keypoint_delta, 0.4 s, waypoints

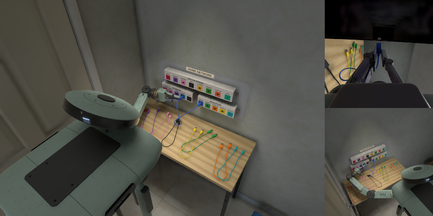R 52 936 1195, 92 1 -38, 2 -100 4, 12. Base. Camera 1123, -4 65 76, 100 6 0

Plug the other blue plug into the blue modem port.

R502500502502487505502510504 B500500500
